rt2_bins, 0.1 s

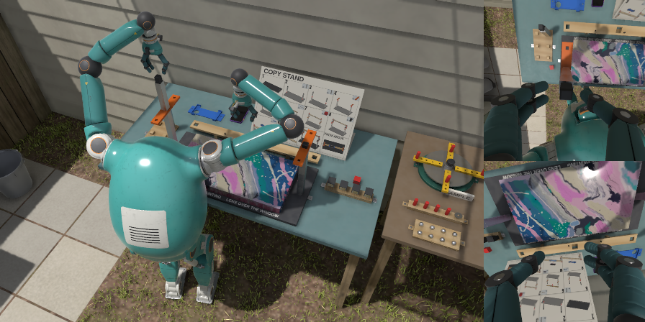R 362 -309 1085, 10 -3 -100, 35 94 1, 60, tips 0 -39 145, 12 38 146, -12 38 147. L 431 79 1265, 0 1 -100, -25 -97 -1, 48, tips 0 33 145, 12 -32 146, -12 -32 146. Base. Camera -988 -552 2346, 65 13 -75, 14 -99 -4

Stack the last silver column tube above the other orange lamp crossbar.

0 128 128 128 128 128 128 133 128 128 128 128 128 128 128 128 128 140 130 123 127 127 130 157 128 128 128 128 128 128 128 128 128 128 128 128
